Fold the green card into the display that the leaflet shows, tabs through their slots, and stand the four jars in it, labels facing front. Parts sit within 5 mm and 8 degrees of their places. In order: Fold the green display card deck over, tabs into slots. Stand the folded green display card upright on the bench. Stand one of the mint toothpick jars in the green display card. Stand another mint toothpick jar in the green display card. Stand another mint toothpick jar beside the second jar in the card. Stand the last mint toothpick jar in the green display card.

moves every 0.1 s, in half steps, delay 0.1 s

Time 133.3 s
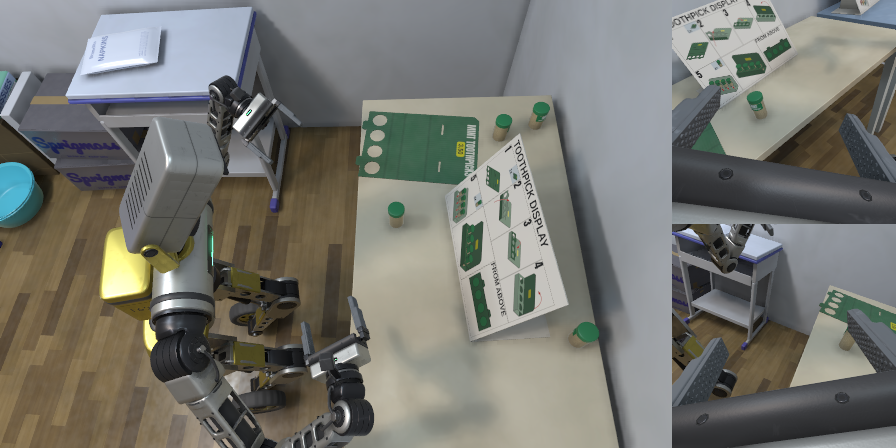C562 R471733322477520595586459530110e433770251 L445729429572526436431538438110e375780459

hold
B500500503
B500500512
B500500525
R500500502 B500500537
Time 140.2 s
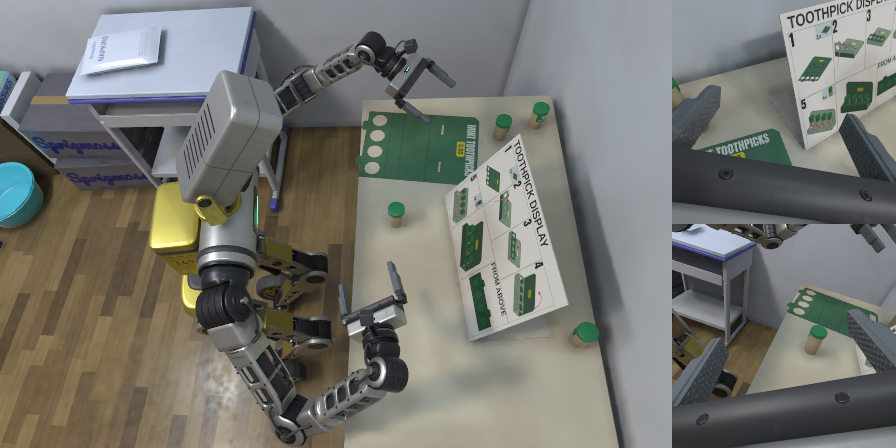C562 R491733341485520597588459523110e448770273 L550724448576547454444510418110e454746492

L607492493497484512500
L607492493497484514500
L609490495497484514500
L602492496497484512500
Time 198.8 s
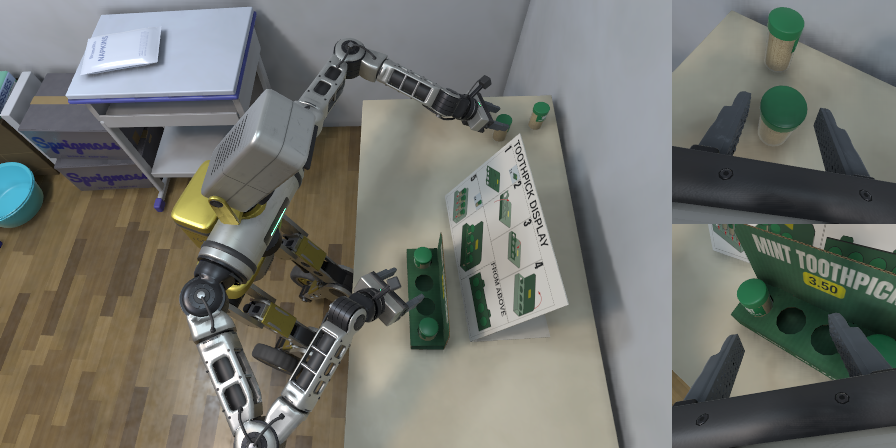C562 R514760345560563550564500423079e438738261 L594775473580558515519500402059e487726495

L518514503
L506504500
L500500500
L500500500500500500460
L500500500500500500460
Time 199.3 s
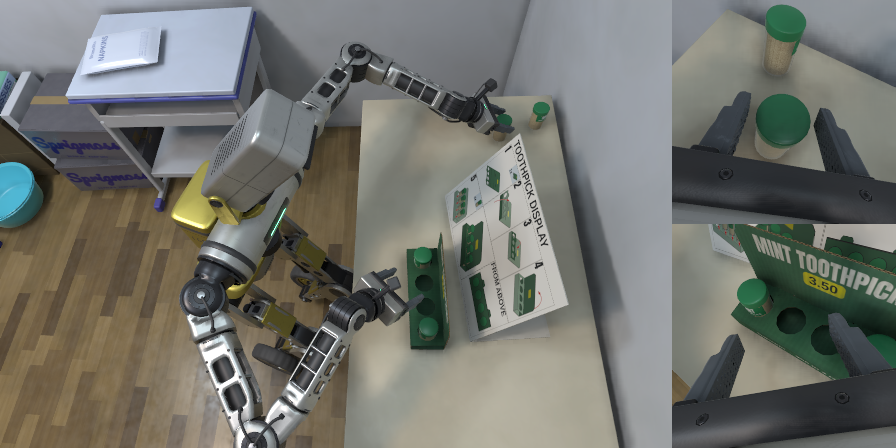C562 R514760345560563550564500423079e438738261 L597777474580558516519500402059e489727493

L500500500500500500460
hold
hold
L500500500500500500460
L500500500500500500490
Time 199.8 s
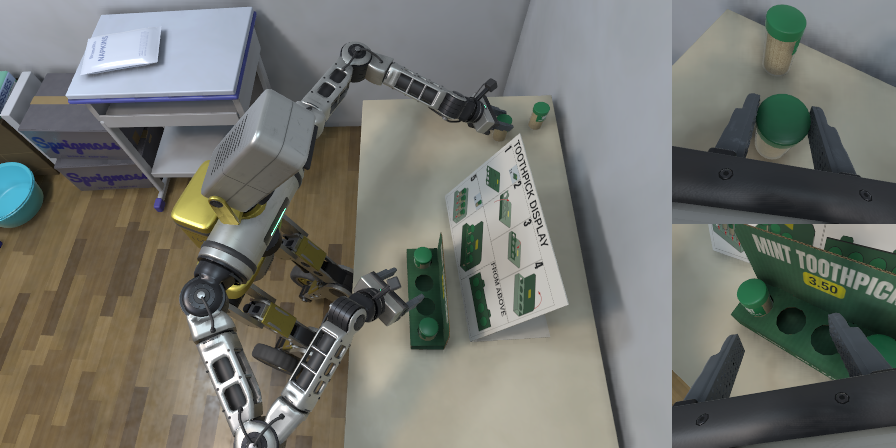C562 R514760345560563550564500423079e438738261 L597777474580558516519500402044e489727493

L500500500500500500490
L500500500500500500490
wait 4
L496470494500518500500
L489442483500536500500
L474432470500546500500
L459442457500552500500
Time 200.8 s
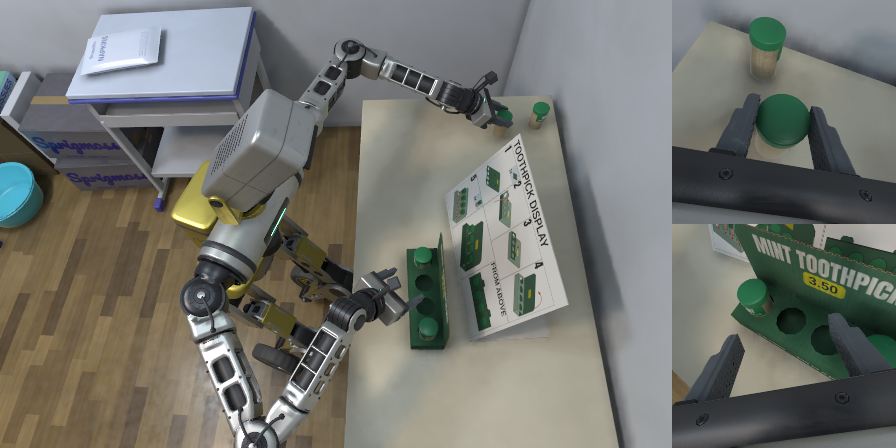C562 R514760345560563550564500423079e438738261 L594768470581558498498500400044e483725497

L441460444500554498500
L426476435500556498500e444494523
L416488429500554500500e451500517
L413496424500554500500e455502513
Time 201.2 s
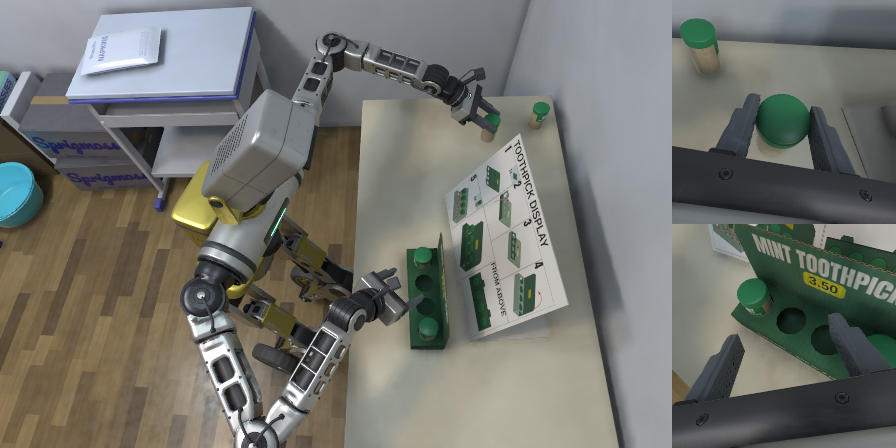C562 R514760345560563550564500423079e438738261 L579762457575557467459500409044e471723501

L409502424500554500500e461502510
R500500500 L409502424500554502500e467506508
L406502426500554502500e472510506
L405502426500552502500e478510507
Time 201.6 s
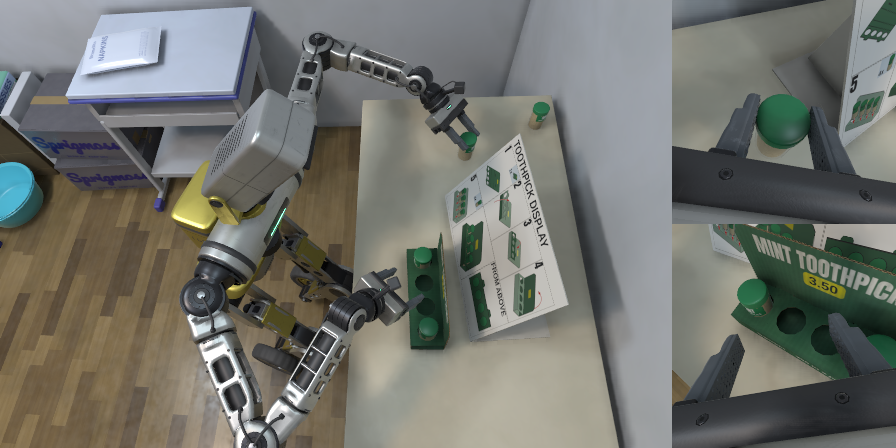C562 R514760345560563550564500423079e438738261 L560761441557557441428500431044e463724503

L404502428500552502500e484508501
L404502428500554500500e490508501
L404504430500554500500e498510500
L402504430500554502500e508506499
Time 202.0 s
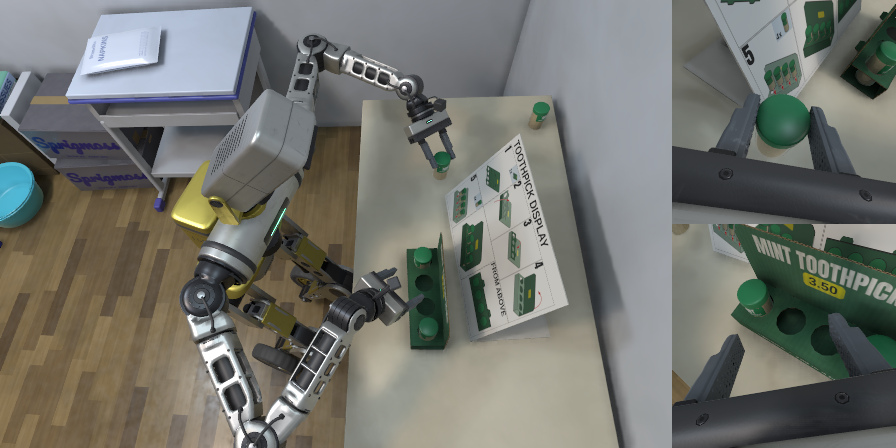C562 R514760345560563550564500423079e438738261 L540762426531557424407501463044e461726503

L402502432500554502500e516502497
L406504436500554502500e524504496
L417516443500554500500
L433532452500552500500
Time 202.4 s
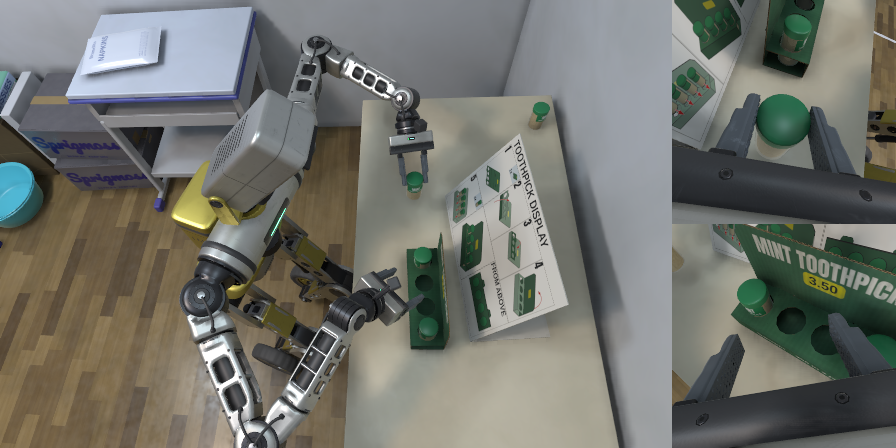C562 R514760345560563550564500423079e438738261 L519764410495557418400501507044e466727502

L462550472502548500500
L491562489502540500500
L502556498500526502500
L502542500500512500500
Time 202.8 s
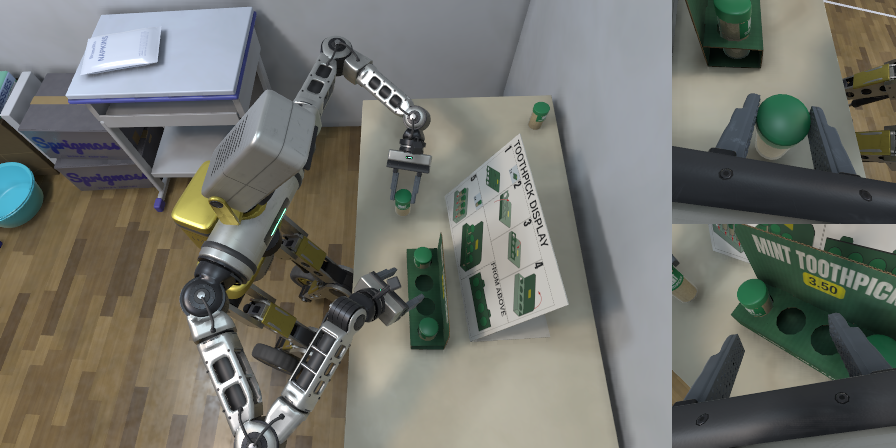C562 R514760345560563550564500423079e438738261 L516774408475557422405500531044e479726499

L500522502
hold
hold
hold
L502502500500500500514
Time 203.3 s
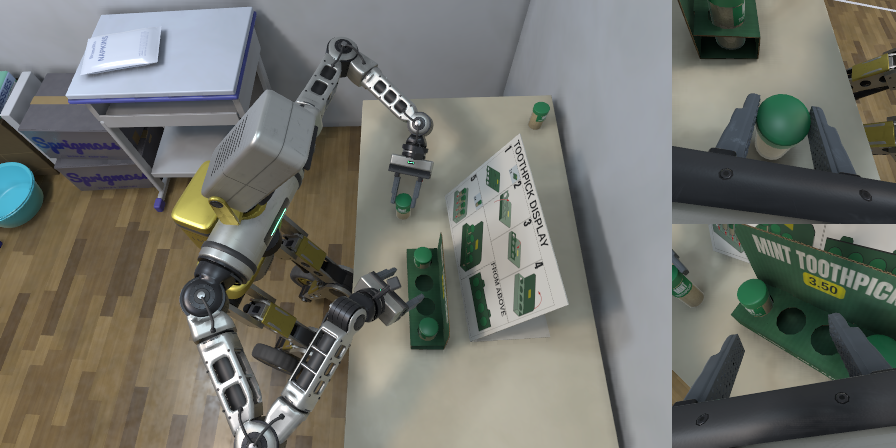C562 R514760345560563550564500423079e438738261 L516777408474558423405500532044e480726498

hold
hold
hold
R501502522500494500500e516494507 L503490510500500500507
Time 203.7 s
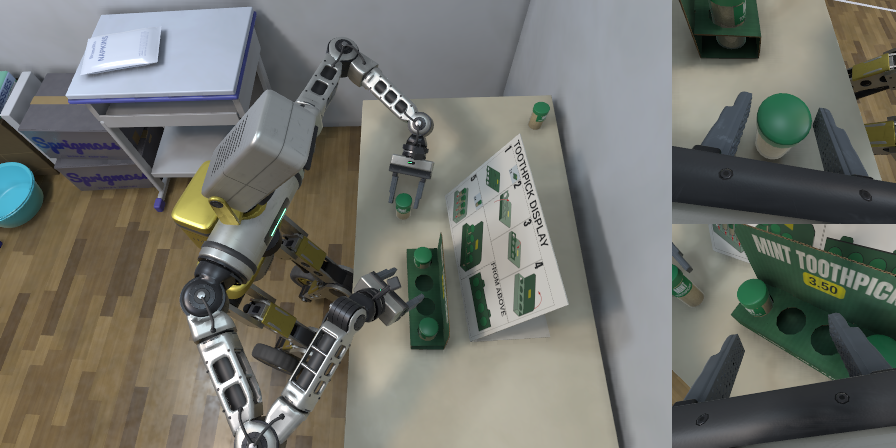C562 R514760345560563550564500423079e438738261 L516777408474558423405500532058e480726498

R500504558500484500500 L510472529
R500506590498474500500 L517458545500500500508
R499508606498470502500 L521450553
R501508612500468500500 L529454556500492500505
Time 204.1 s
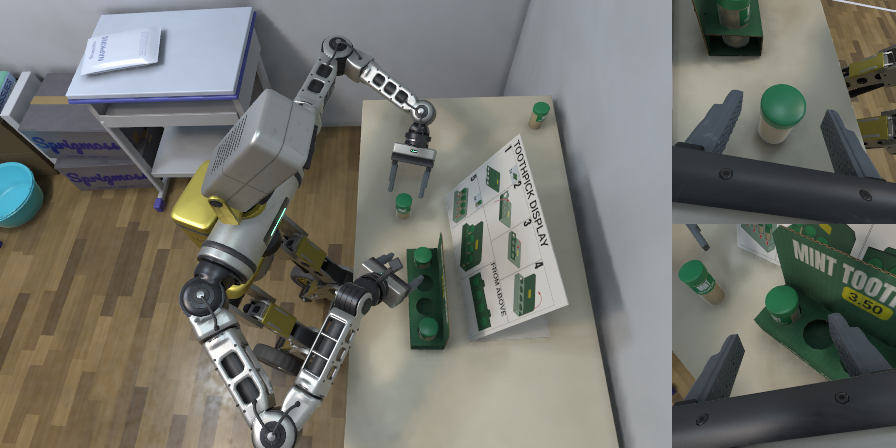C562 R514761362550564559576500435079e450739268 L519769416474558423405500532073e475726500

R501508614500468500500 L539468557500480500500e467508508
R499508614500468500500 L547480553500472500500
R499508612500468500500e565498576 L549490547500468500500
R499508606500470500500 L547494543500466500500
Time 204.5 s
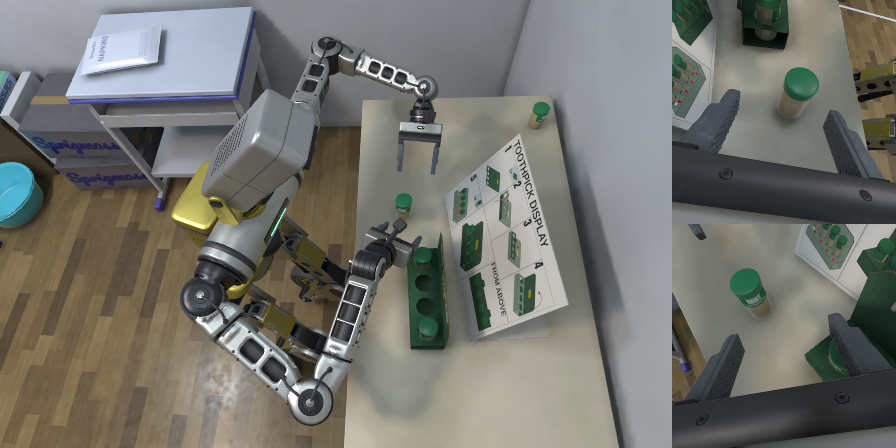C562 R514763386534564569589500455079e466740284 L528764428489558419401500514078e469727502

R498506596498472500500 L547496541500466500500
R498504568500480500500 L547498541500468500503
R500502530 L546498539500468500500
L534496530500476500500
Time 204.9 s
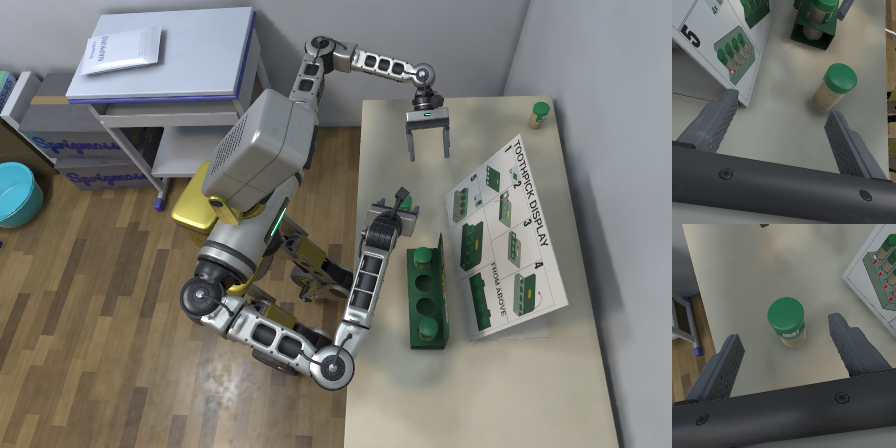C562 R514764401524564573595500469079e473740296 L538764437509558419401500489081e465726503

R500500498 L515498515500488500500
hold
hold
hold
hold
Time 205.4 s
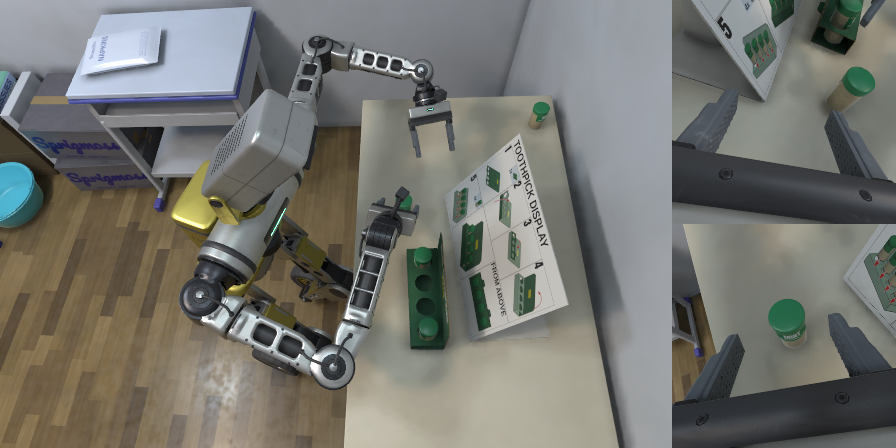C562 R514764401524564573595500469079e472740295 L540764439513558419401500484081e464726503

hold
R507518516500496500497
R514538533500494500489
R515548543500492500500
R515548543500494500481
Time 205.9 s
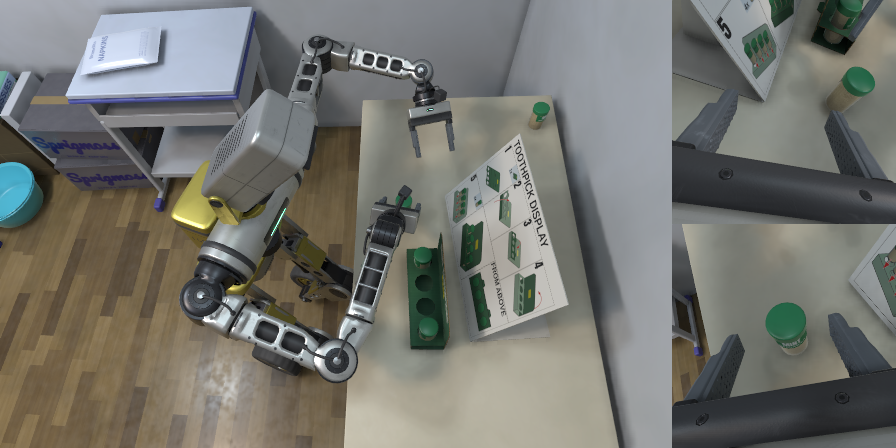C562 R516772408521564574596500473061e474743301 L540763439513558419401500484081e464726503

R514542539500496500500
R510532533
R505518518
hold
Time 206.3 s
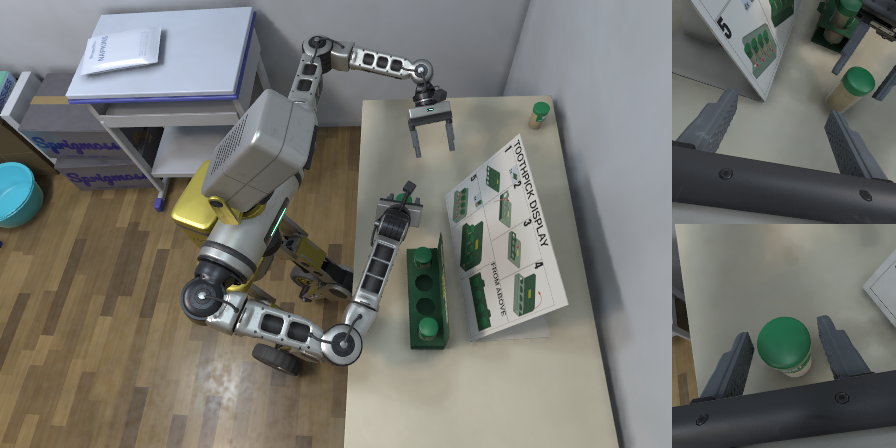C562 R518778414520564574597500474060e475747308 L540764439513558419401500484081e464726503

hold
R500498498500500500460
R500498500500500500460
R500500500500500500460
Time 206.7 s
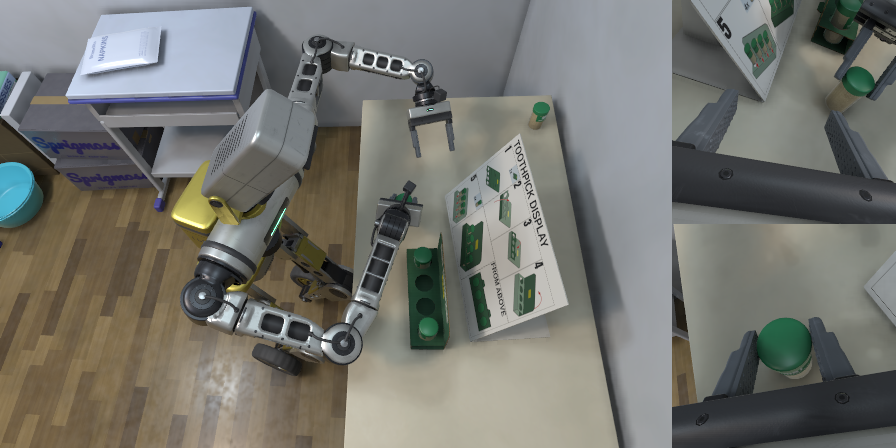C562 R518778413520564574597500474044e475747308 L540763439513558419401500484081e464726503

R500500500500500500490
R500500500500500500490
R500500500500500500490
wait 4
R497466492500516500500
R493432480500534500500
